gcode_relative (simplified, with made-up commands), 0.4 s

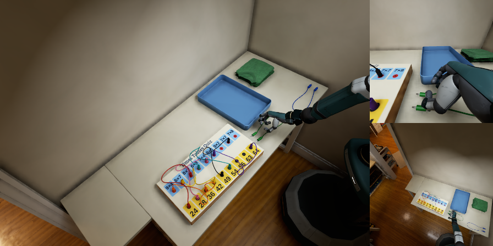R 540 -139 71, 56 31 -77, 49 -87 0, 12, tips 17 28 107, 18 66 107, 6 43 75. Base. Camera 760 633 1098, 14 -59 -79, -99 -13 -8

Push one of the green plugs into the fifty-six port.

G91 G1 X-2.4 Y20.6 Z-43.8 A0.0 B0.0 C2.4 S12.4
